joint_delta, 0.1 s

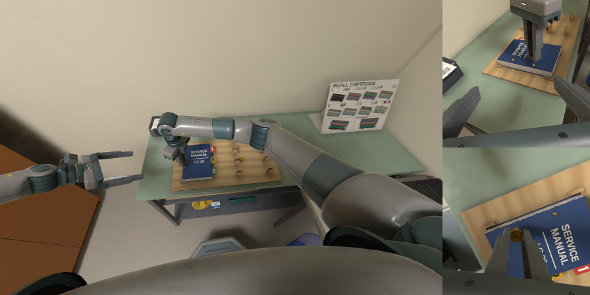R joints 63 0 -82 82 -118 93 21, 546 120 85, 0 0 -100, 85 -53 0, 19. L joints 81 79 -120 113 -18 18 -103, 513 310 165, 40 -75 -53, -88 -47 0, 128. Torso joints 820. Base. Head -8 53. Camera 129 -7 737, 59 -9 -80, -14 -99 0

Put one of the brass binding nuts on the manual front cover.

R491499493490491487495481 B500500500
